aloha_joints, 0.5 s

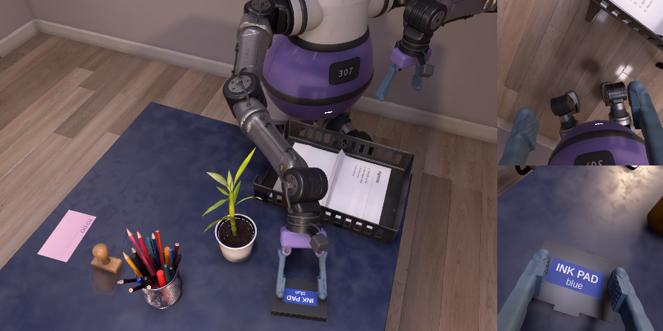R joints 82 33 -69 37 50 -55 34, 789 -493 50, 64 -30 -71, -42 -91 0, 66. L joints 111 6 -88 84 -70 96 -101, 439 -32 159, 0 0 -100, 0 -100 0, 100. Torso joints 23. Camera 1072 -725 807, -62 26 -74, 39 92 0
[1.931, 0.109, -1.541, 1.461, -1.223, 1.675, -1.765, 1.00, 1.436, 0.578, -1.213, 0.649, 0.876, -0.963, 0.589, 0.66, 0.023]

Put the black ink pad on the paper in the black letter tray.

[1.929, 0.105, -1.542, 1.455, -1.224, 1.675, -1.768, 1.00, 1.418, 0.539, -1.204, 0.563, 0.882, -0.912, 0.556, 0.66, 0.023]
